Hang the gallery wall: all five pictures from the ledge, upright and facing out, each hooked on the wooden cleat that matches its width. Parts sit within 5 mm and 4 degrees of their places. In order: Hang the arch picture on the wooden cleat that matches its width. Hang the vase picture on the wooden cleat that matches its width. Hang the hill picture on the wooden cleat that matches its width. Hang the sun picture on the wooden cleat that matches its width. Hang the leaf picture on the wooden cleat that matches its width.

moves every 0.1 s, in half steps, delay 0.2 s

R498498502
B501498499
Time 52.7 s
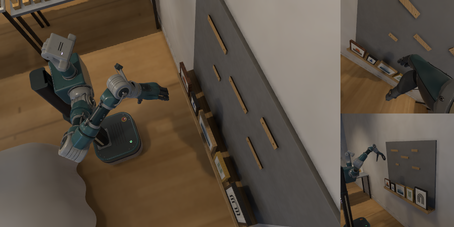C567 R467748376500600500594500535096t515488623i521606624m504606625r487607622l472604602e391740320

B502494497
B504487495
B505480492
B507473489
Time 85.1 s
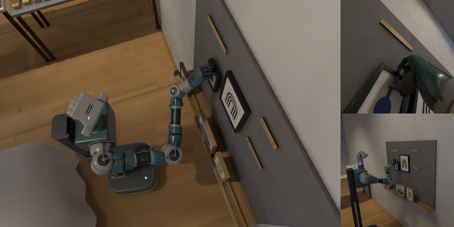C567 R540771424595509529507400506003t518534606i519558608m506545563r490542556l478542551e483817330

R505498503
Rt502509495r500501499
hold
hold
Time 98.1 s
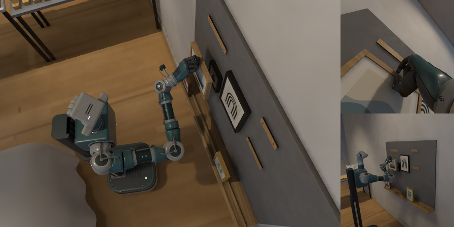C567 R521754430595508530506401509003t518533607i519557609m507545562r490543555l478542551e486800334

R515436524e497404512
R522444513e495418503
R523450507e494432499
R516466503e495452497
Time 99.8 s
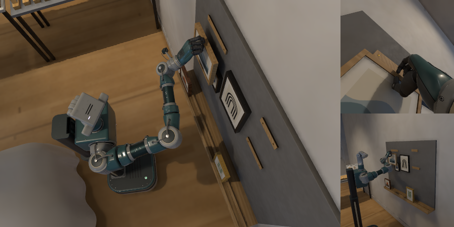C567 R527737437595509530506401509003t518533607i519557609m507545562r490543555l478542551e484771337

R498490500e498488500
R500478500e496478501
R502460498e490458498
R502446498e484444497
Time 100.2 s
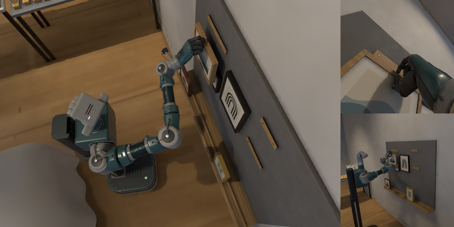C567 R527736437595509530506401509003t518533607i519557609m507545562r490543555l478542551e484769337

R504432499e478432499
R506428499500498500500e472426498
R506430499e475442501
R509440498e483466502
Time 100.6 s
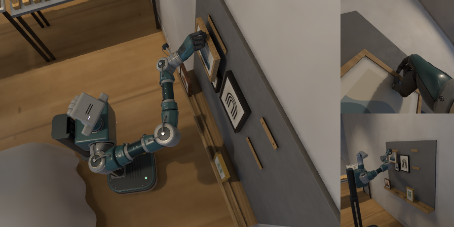C567 R529725437595509530506401509003t518533607i519557609m507545562r490543555l478542551e479755337

R510458500
R512474503
R513486505
R513492505
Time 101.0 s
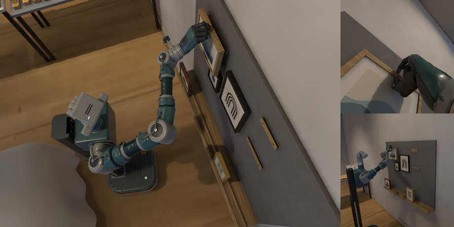C567 R531714437595509531506401510003t518533607i519557609m507545562r490543555l478542551e477750338

R515496505
R515498505
R513498505
R511498505
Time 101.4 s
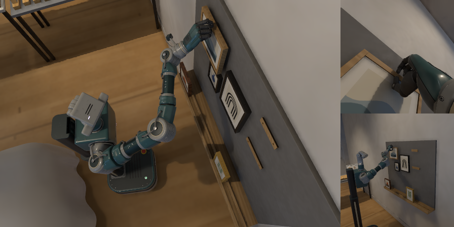C567 R535713438595509531506401510003t518533607i519557609m507545562r490543555l478542551e476751340

hold
hold
R500504500
R500510500
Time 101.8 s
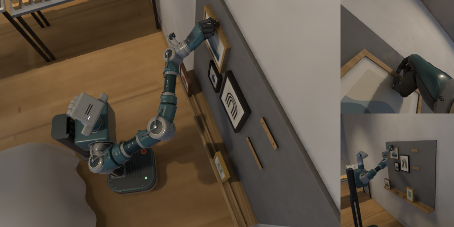C567 R537713439595509531506401510003t518533607i519557608m507545562r490543555l478542551e476752341

R500516500
R500518500
R500516500e503504497
R500514500e502502498
